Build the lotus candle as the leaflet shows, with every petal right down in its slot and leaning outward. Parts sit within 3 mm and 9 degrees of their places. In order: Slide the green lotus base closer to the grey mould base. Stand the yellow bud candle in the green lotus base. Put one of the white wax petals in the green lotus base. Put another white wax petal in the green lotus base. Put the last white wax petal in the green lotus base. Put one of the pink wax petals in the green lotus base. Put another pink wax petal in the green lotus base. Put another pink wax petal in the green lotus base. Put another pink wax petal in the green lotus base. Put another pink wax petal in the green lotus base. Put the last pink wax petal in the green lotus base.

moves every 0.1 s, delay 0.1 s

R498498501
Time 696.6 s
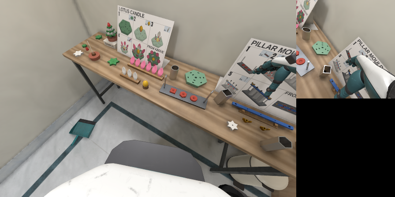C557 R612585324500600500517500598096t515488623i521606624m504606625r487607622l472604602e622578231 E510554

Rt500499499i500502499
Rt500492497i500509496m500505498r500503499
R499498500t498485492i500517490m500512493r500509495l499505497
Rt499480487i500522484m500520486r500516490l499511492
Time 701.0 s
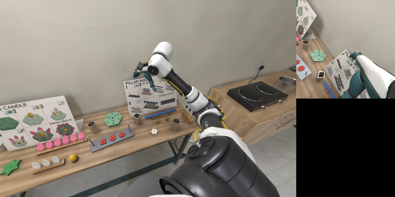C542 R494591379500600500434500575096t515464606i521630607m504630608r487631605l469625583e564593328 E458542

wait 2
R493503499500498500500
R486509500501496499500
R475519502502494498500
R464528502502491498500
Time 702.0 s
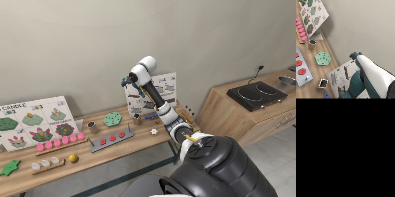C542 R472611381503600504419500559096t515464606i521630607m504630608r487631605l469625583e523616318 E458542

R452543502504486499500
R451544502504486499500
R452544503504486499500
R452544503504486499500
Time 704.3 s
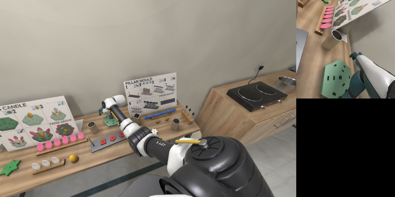C542 R429669384503599515402500519096t515464606i521630607m504630608r487631605l469625583e493614307 E458542

hold
R501502500
R503507501
R503513501
R502516500
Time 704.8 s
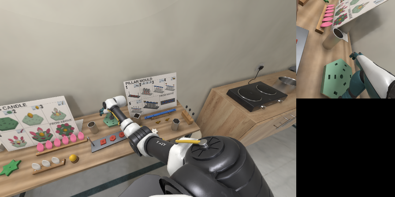C542 R430672385503599515402500519096t515464606i521630607m504630608r487631605l469625583e493613308 E458542

R501516498
R500512498
R499506498
R499502498
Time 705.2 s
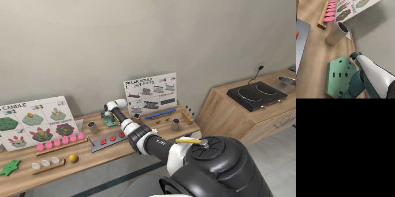C542 R431678385503599515402501519096t515464606i521630607m504630608r487631605l469625583e492612309 E458542

R500500499
hold
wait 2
Rt500504505i500495505m500495505r500494505l501497505
R500498498
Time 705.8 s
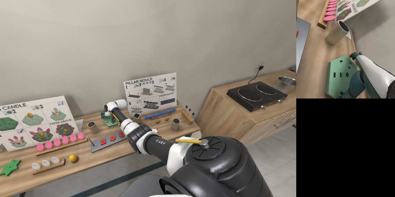C542 R430679385503599516402500519096t515464606i521629607m504630608r487631605l469625583e492612309 E458542

Rt500504504i500495504m500495504r500494505l501497504
Rt500504503i500494505m500494505r500494504l501498503
Ri500494504m500494504r500495504l501497503
Rt500503502i500495504m500495504r500495504l502495505
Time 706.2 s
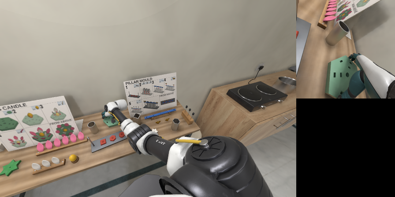C542 R431679385503599516402500519096t515469612i521622614m504623615r487623611l470621589e492612309 E458542

Rt500503502i500496503m500494504r500496503l501495505
Ri500499500r500495504l500494505
Rt500503502m500494504r500495503
Rt500503502i500500499m500500499r500499500l500495504
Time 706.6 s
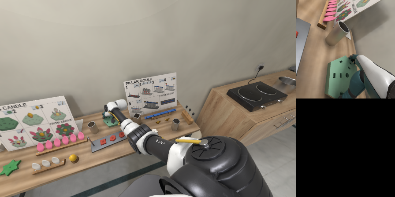C542 R430679385503599516402500519096t515474615i521620615m504618619r487617616l472612597e492612309 E458542

Rt500505503i500501500l500495504
R501499499500500500500t500503502i500500501m500497501r500498501l500499501
Rt500505502i500496502m500493503r500498501
Rt500509503i500493503m500491503r500497501
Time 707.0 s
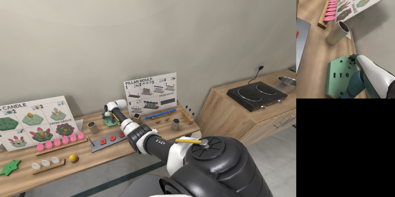C542 R430679385503599516402500518096t515476617i521620616m504618619r487618615l472609599e492612309 E458542

Rt500510503r500496502
Rt500511504i500494503m500491503r500497501l500499500
hold
Rr500496502
hold
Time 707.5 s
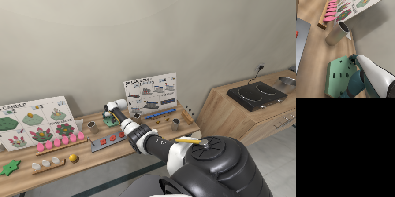C542 R430679385503599516402500518096t516478617i521618616m504617620r487617616l472608599e492612309 E458542

R501499498
R501498496500500500500
R501498494500498500500t499508503r500495502
R502497490500496500500
R503497487500495500500
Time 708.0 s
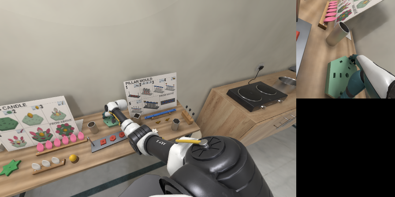C542 R431679384502599516401500516096t515478617i520618616m503617620r487617616l472608599e494614308 E458542

R503497485500494500500
R503497485500494500500
R503497485500494500500
R503498486500494500500
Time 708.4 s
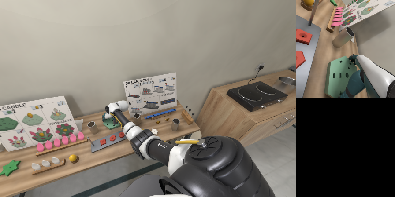C542 R432679379501599516400500508096t516478617i520618616m503617620r487617616l472608599e497618304 E458542

R502498488500494500500
R502498490500495500500t498508503i501495502r501495502
R502499492500497500500
R501499495
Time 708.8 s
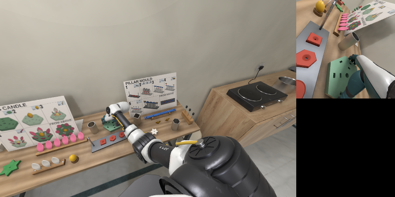C542 R433679375500599516400500500096t515477617i521618616m503617620r487616616l472608599e498620302 E458542

hold
hold
R501499496500498500500
R501499495500497500500
hold
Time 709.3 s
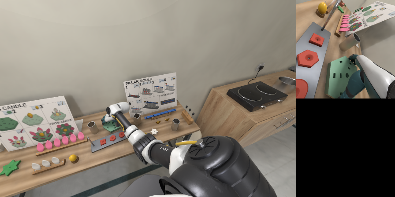C542 R433679374499599516400500498096t515477617i521618616m503617620r487616616l472608599e499620302 E458542

R501499497500499500500
hold
Rt499508503i500496502m501491503r501494502
Rt500506502i500497501m501493502r501495502
R500498498t500502501i500499501m500498501r500499501
Rt499499499i500501499m500501499r500501499l500501499
Rt502496498i500503497m500503497r500503498l500503498
Rt502495497i500505496m500505496r500503497l500505496
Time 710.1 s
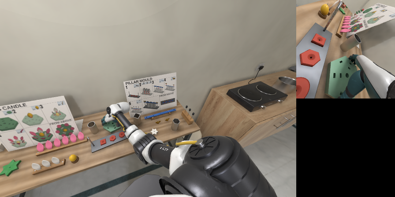C542 R433679374499599516400500497096t515476617i520619615m503618620r487618616l472609598e499620302 E458542

Rt499491493i501510492m501510491r501508493l499512489
Rt499493493i501506496m501508493r501508493
Rt499496496i501502499m501504496l499508493
R500497500t500496496i500502498m500504496r500506495l498506494
